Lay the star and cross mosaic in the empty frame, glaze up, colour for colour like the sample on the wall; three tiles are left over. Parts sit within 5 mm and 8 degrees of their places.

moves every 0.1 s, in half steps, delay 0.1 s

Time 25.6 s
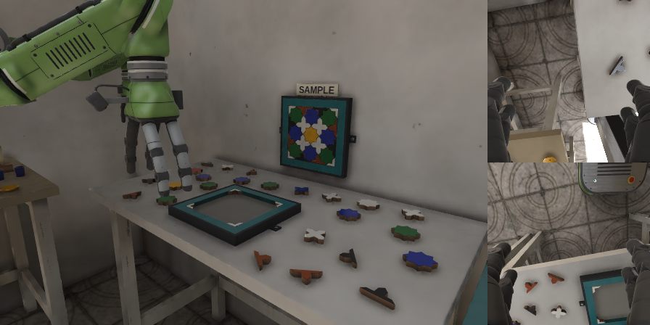C514 R463538379500600500440500580126t518426647i518574647m482574647r482426647e392502364 L394538558500600500560500420126t518574647i518426647m482426647r482574647e359490490

R499500497 L499498497
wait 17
L498498496500504500500t500499500i500501500m500501500r500499500
R502502501t500506500i500494500m500494500r500506500 L495502485500526500500t500494500i500506500m500506500r500494500
R506504506t500512500i500489500m500489500r500511500 L491504473500554500500t500488500i500512500m500512500r500488500
R511508509t500511500i500489500m500489500r500511500 L486508458500582500500t500489500i500511500m500511500r500489500
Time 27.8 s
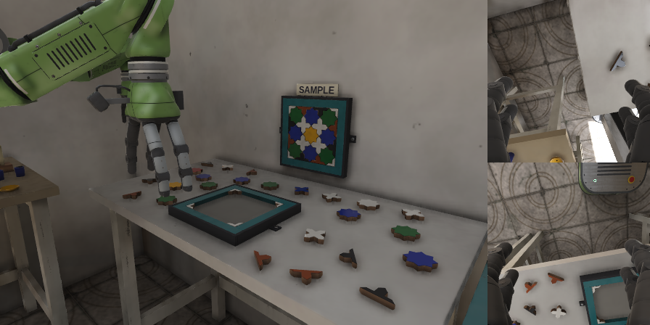C514 R464538380500600500440500580118t518433647i518567647m482567647r482433647e393503364 L393538555500600500544500410118t518567647i518433647m482433647r482567647e358492488

R514510508501498498500t500509499i500490499m500490499r500510499e512500503 L484508450500602500500t500491500i500511500m500511500r500489500
R514510508t500506500i500490500m500490500r500510500 L484510446500610500500t500494500i500510500m500510500r500490500
R514510511t500505500i500496500m500496500r500504500 L484510446500610500500t500495500i500504500m500504500r500496500
R514510511500498500500t500505500i500496500m500496500r500504500 L483510447500610500500t500495500i500504500m500504500r500496500
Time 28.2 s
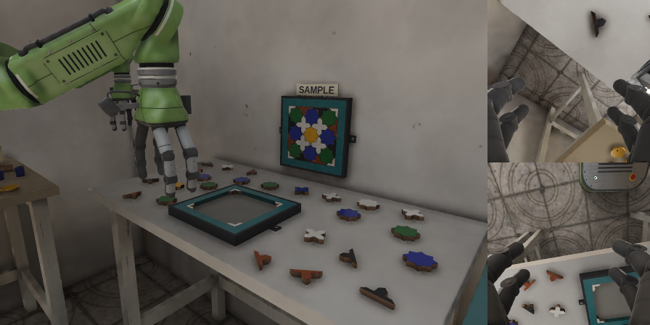C514 R467541383500600500439500579096t518444647i518556647m482556647r482444647e396503365 L389541543500600501459501409095t518556647i518445647m482445647r482555647e354499479

R514510511t500502501i500488500m500488500r500512500e516498505 L484510450499610502500t500501500i500507500m500507500r500493500e481518458
R514510511t500497500i500499500m500499500r500501500e514496504 L484512450499610502500t500490501i500523499m500523499r500477499e481508458
R514510511t500502500i500501500m500501500r500499500e514500504 L483512447499610502500t500499500i500500499m500500499r500500499e479506457
R512510512e514502504 L484510446499610502500t500499500i500494500m500494500r500506500e478508456
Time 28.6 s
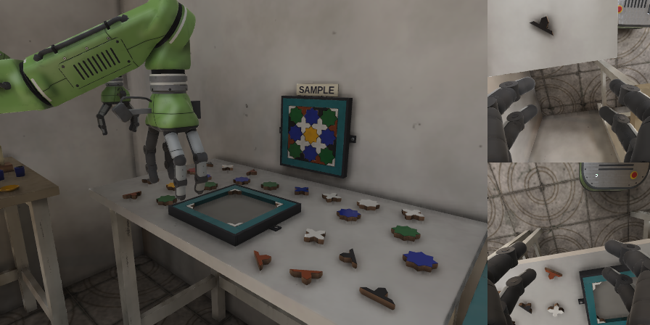C514 R470543385500600500439500579091t518445647i518552647m482552647r482448647e399503366 L386543532500600501406500467080t518551647i518455647m482455647r482545647e350503469

R514508511501498498500e514504504 L483510447499610502500t500503499i500489500m500489500r500511500e479510457
R514510511e516506505 L483510447497612501500e477512458
R514510511e516506505 L482510449497610501500e477510458
R512508512e514504504 L484510453499602502500e478506459
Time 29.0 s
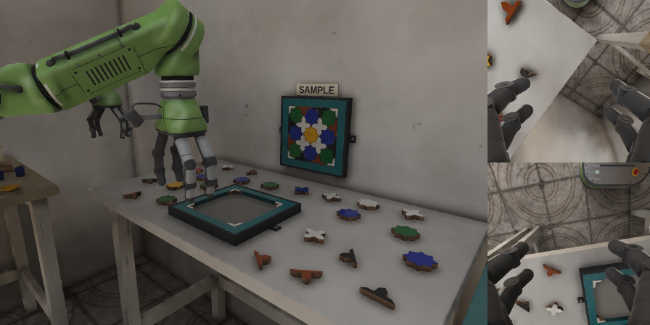C514 R473545388500600500438500578089t518447647i518553647m482553647r482447647e402504367 L383545523500600500407500536089t518553647i518448647m482448647r482552647e345505459

R511508509500498500500 L486510458500590500500e480506464
R507508507 L489508468500572500500
R504504505 L491506476500552500500
L495502485499528502500
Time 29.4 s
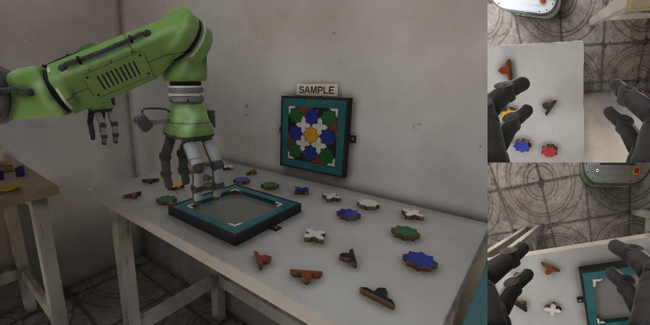C514 R475547390500600500437500578089t518447647i518553647m482553647r482447647e404505368 L380547515500600501441499581090t518553647i518448647m482448647r482552647e341507453

R500500500
hold
hold
R498498499
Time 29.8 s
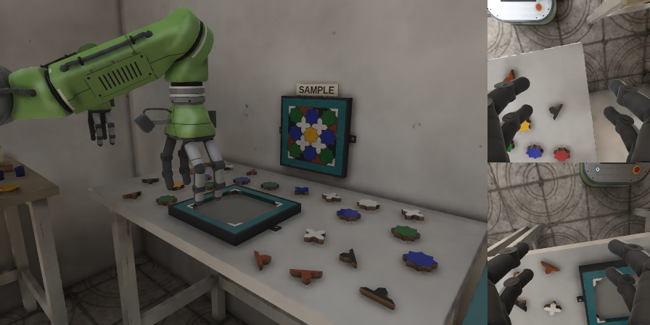C514 R476547390500600500437500578089t518447647i518553647m482553647r482447647e405505368 L380547515500600500442499581090t518553647i518448647m482448647r482552647e341507453

hold
R497498498 L497498498
R497496498
hold
L498498499
hold
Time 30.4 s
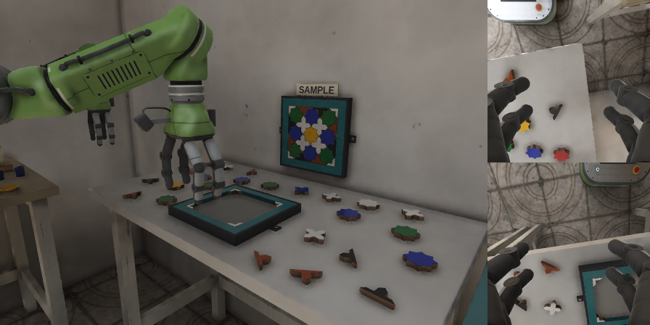C514 R475547390500600500437500578089t518447647i518553647m482553647r482447647e404505368 L380547515500600500442499581090t518553647i518448647m482448647r482552647e341507453

hold
B501497501
B505489505
R499500497 B511477510
B516465515
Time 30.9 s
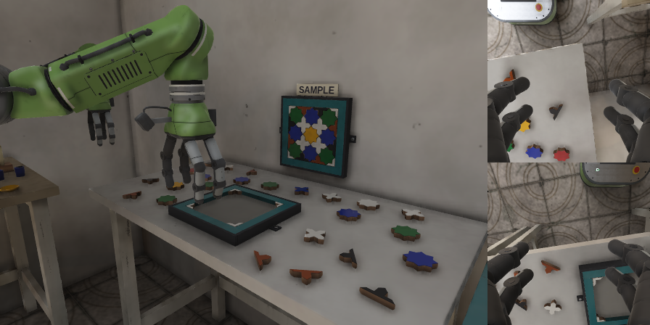C514 R477546390501600500436501577089t518447647i518553647m482553647r482447647e409505366 L381547514500600500441500581090t518553647i518448647m482448647r482552647e344507450

B521455518
B525448521
L507498497500500500500 B527443524
B528442525
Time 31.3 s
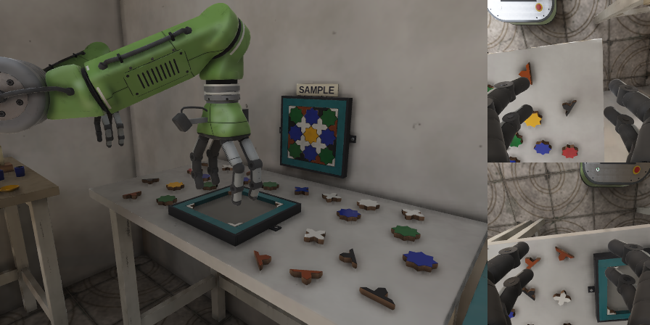C514 R497547386500600500432500574089t518447647i518553647m482553647r482447647e431505359 L394547505500600500437499578090t518553647i518448647m482448647r482552647e362507439

B527443525
B525447523
B522452520
B519461516
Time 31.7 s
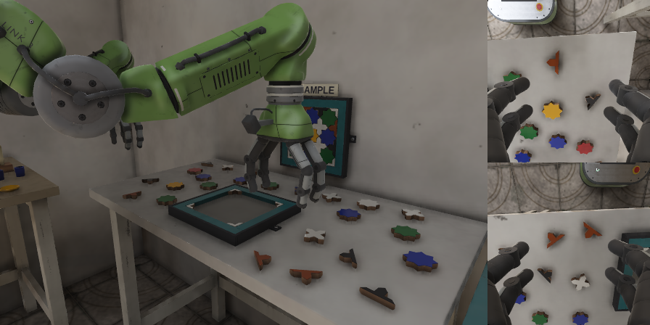C514 R521547385500600500427500568089t518447647i518553647m482553647r482447647e456505353 L410547497500600500431500573090t518553647i518448647m482448647r482552647e381507428

B514471512
B508483508
hold
hold
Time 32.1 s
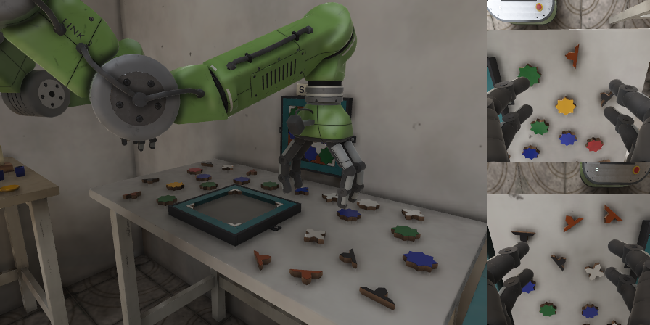C514 R533547385499600500425500566089t518447647i518553647m482553647r482447647e465505352 L418547493499600500429499571090t518553647i518448647m482448647r482552647e388507425

hold
hold
hold
hold
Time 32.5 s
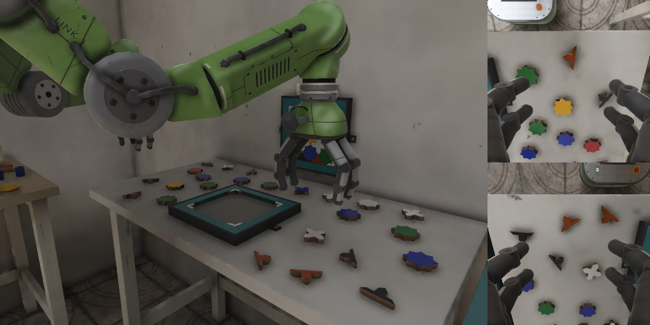C514 R530546386500600500425500566089t518447647i518553647m482553647r482447647e465505352 L415547493500600500429500571090t518553647i518448647m482448647r482552647e388507425

hold
hold
hold
hold
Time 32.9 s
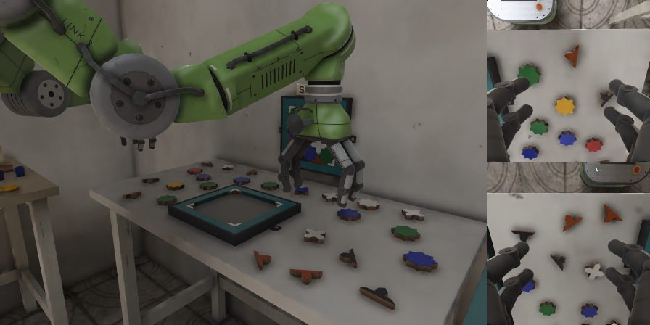C514 R532547385500600500425500566089t518447647i518553647m482553647r482447647e465505352 L417547493500600500429500571090t518553647i518448647m482448647r482552647e388507425

R508500491500514500500t500504500i500496500m500496500r500504500 L512502513t500492500i500504500m500504500r500496500
R523506480500532500500t500510498i500491499m500491499r500509499 L532510528t500487495i500510498m500510498r500490498
R536516473500550500500t500511496i500489496m500489496r500511496 L545528539500498500500t500487493i500512495m500512495r500488495
R542528467500560500500t500508495i500488491m500488491r500512491 L551548545i500513489m500513489r500487489
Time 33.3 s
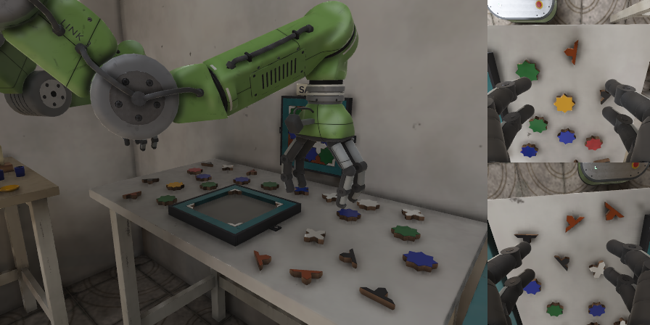C514 R534547383500600500436500577076t518454646i518547646m482547646r482453646e468506352 L420548497500600500429500570073t518543644i518454646m482454646r482546646e391507431

R542538467500566500500t500505494i500487485m500487485r500513485 L550562543t500494493i500512486m500512486r500488486
R535544469501566498500t500506492i500495492m500495492r500505492 L544570538501498498500t500496494i500504493m500504493r500496493
R529546473500566497500i500497493m500497493r500503493 L536574532i500503495m500503495r500497495
R525548474498566499500t500503496i500498497m500498497r500502497 L532576528501498498500
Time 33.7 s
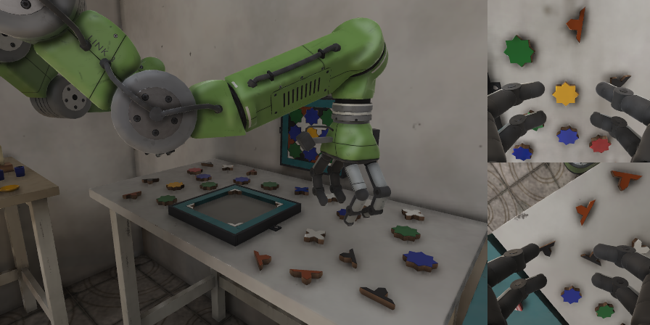C514 R543556377500600501479499598054t518464637i518534634m482534634r482466634e472511352 L431562506500600499428500569052t518535635i518467633m482467633r482533633e396510439

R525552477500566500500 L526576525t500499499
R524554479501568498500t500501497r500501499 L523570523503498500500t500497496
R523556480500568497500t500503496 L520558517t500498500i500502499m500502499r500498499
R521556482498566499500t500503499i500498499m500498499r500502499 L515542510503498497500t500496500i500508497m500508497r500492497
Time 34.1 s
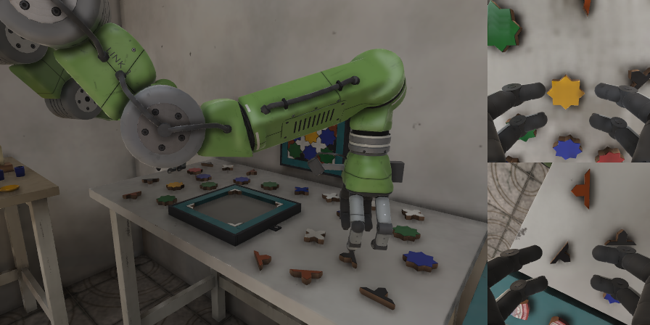C514 R548568372500600500528500596050t518466633i518532631m482532631r482468631e475515352 L437577512499600499427500568048t518533632i518469631m482469631r482531631e400510445

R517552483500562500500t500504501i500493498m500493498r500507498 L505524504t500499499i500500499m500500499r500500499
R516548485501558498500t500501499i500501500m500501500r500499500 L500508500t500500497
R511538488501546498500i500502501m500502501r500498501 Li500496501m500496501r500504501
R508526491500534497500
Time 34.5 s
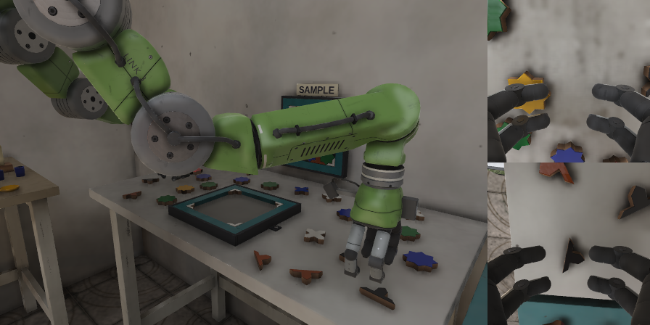C514 R553579369499600500566500575044t518469632i518529630m482529630r482471630e478516352 L438582513501600500427501568045t518531631i518470630m482470630r482530630e401510446

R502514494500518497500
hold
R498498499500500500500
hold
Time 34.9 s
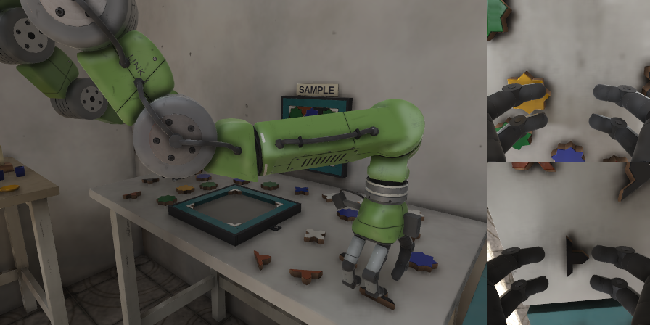C514 R553582368500600500574500567046t518469631i518531631m482531631r482469631e478516352 L438582513501600500427500568047t518532631i518469630m482469630r482531630e401510446

hold
L508486488
L518478479
L535482466
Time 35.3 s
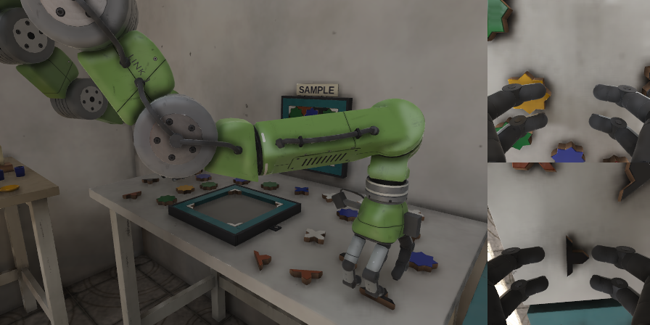C514 R554582368500600500574500567046t518469631i518531631m482531631r482469631e478516352 L440580511501600500427500568047t518532631i518469630m482469630r482531630e401510444

L541496459
L534510464
L523518477
L509514489
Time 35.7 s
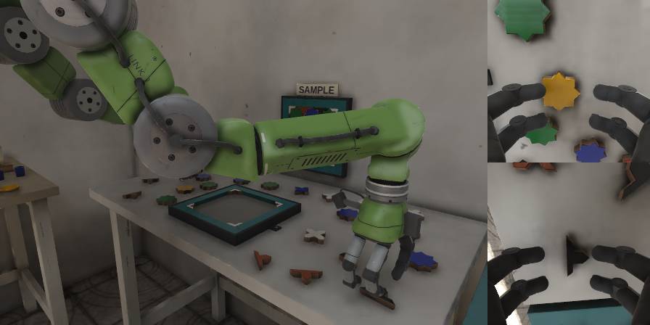C514 R554582368500600500574500567046t518469631i518531631m482531631r482469631e478516352 L447581504500600500427500568047t518532631i518469630m482469630r482531630e403511441

L503504497
hold
hold
hold
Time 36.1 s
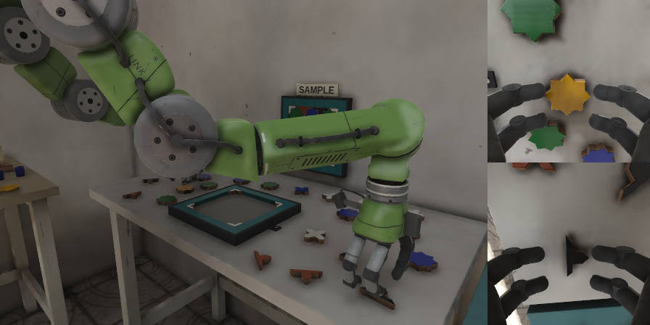C514 R554582368500600500574500567046t518469631i518531631m482531631r482469631e478516352 L448582504501600500427500568047t518532631i518469630m482469630r482531630e403511441

L500504500
L500508500
L502510501500502500500
L502510501
